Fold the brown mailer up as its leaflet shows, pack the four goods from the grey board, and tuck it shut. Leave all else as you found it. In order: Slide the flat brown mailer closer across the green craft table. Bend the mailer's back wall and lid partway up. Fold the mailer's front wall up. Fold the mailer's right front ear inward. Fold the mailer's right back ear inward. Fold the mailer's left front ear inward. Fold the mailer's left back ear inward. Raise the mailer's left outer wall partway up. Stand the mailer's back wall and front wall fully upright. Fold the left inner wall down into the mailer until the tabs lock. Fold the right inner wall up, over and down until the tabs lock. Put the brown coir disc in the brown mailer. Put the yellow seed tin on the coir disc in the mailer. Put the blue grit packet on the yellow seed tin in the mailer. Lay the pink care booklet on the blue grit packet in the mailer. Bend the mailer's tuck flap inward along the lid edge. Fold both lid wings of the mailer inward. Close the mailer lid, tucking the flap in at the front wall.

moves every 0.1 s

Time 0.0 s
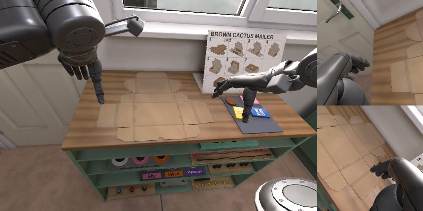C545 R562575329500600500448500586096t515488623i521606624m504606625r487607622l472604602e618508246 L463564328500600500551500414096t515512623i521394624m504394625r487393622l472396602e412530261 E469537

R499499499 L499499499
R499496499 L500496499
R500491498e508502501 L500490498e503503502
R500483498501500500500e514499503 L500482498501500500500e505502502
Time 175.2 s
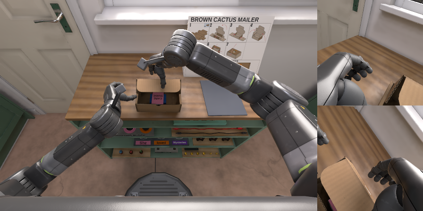C556 R500608354501600499454501589072t514503624i521590626m504590625r488591621l473592608e582582306 L467619347548563561574509433071t515496624i521410625m504411625r488411622l473409608e404617257 E500555

L486495504493517508500t500505500
L486495506493517508500t500501500l500498500
L487496507493518509500
L488498509493518508500
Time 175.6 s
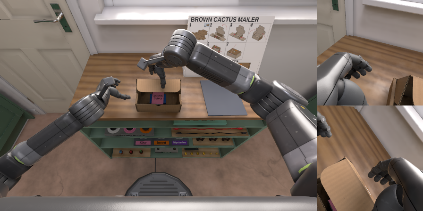C556 R500608354501600499454501589072t514503624i521590626m504590625r488591621l473592608e582582306 L462618349552573544556509417076t515499624i521408625m504408625r488407622l473407608e391606260 E500555

L491501510493517508500
Rt501500500 L495504511493517508500
L501507511493517508500
L506508510493517508500
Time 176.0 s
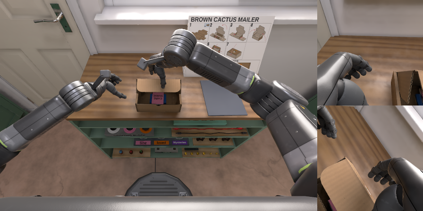C556 R500608354501600499454501589072t514503624i521590626m504590625r488591621l473592608e582582306 L460621353552582524535506406076t515499624i521408625m504408625r488407622l473408608e385597265 E500555

L510508508493517508500
Rt501501500 L512508506493517508500
L513509506494516508500
L514510506494515507500
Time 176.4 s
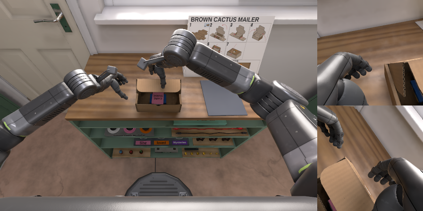C556 R500608354501600499454501589072t515503624i521590626m504590625r488591621l473592608e582582306 L464625355546588506513500401076t515499624i521408625m504408625r488407622l473408608e387593273 E500555

L511506504496510505500
Le503496508
L501499499
hold
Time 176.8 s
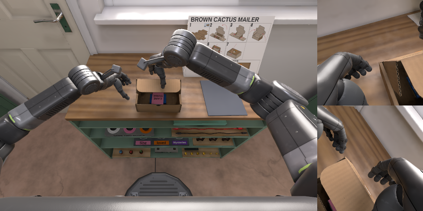C556 R500608354501600499454501589072t515503624i521590626m504590625r488591621l473592608e582582306 L466626355544590501507497400076t515499624i521408625m504408625r488407622l473408608e389592277 E500555

hold
hold
Rt501501501 L513506500501501500500
L524512501501502500500
L525515500500503500500
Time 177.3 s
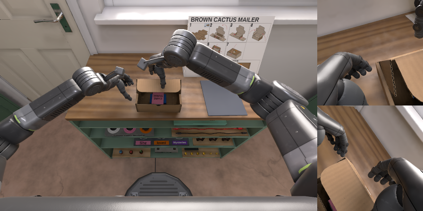C556 R500608354501600499454501589072t515503625i521590626m504590625r488591621l473592608e582582306 L470629356544590501506498400076t515499624i521408625m504408625r488407622l473408608e391594278 E500555

Rt501501500 L515513500
L506510499
R501500499 L502506499
R501505498 L501505498
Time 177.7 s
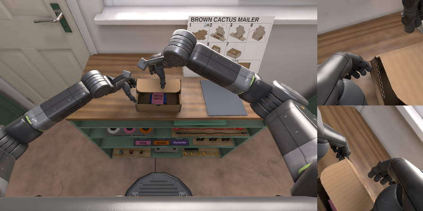C556 R500608354501600499454501589072t515504625i521590626m504590625r488591621l473592608e582582306 L473632356544590500504498400076t515499624i521408625m504408625r488407622l473408608e394596279 E500555

R501511497500501500500 L502506498
R501515497 L502506498
R501516498 Lt499499500
R501515500501501501500
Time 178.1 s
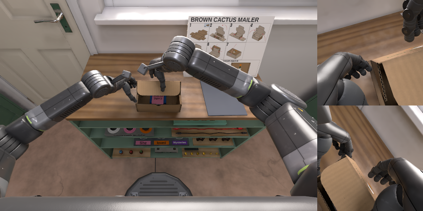C556 R500612354501600499455501589072t515503625i521590626m504590625r488591621l473592608e582585305 L474632357544590500504498400076t516499624i521408625m504408625r488407622l473408608e394596280 E500555

R501516501
R501516503t500501500 Lt498498500
R501516504500501500500t499502500
R501515504500502500500t499503500
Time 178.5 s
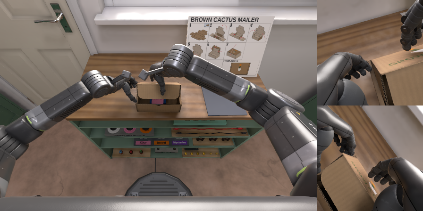C556 R500618354500600499456501590075t516500624i521590626m504590625r488591621l473592608e582587304 L474632357544590500504498400076t516499624i521407625m504408625r488407622l473408608e394596280 E500555

R502515503501502500500t498505500
R502514500504502500500
R502514497507501500500t498507500
R501511496508500500500t498508500 Lt497498501i499501500
